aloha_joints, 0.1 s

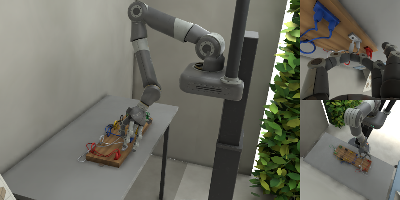R joints 7 67 15 137 0 -56 -111, 422 169 86, 40 40 -82, -71 71 0, 0, tips 0 -11 158, 30 95 176, 0 7 160, -30 94 176. Torso joints 976. Base. Camera -93 1482 851, 26 -89 -37, -95 -30 6
[0.122, 1.162, 0.268, 2.397, -0.005, -0.975, -1.943, 0.00, 0.000, -0.011, 0.158, 0.030, 0.095, 0.176, 0.000, 0.007, 0.160, -0.030, 0.094, 0.176, 0.976, 0.000, 0.000, 0.000]

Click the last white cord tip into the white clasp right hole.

[0.123, 1.170, 0.264, 2.390, -0.010, -0.974, -1.942, 0.00, 0.000, 0.013, 0.139, 0.030, 0.095, 0.176, 0.000, -0.030, 0.127, -0.030, 0.094, 0.177, 0.976, 0.000, 0.000, 0.000]
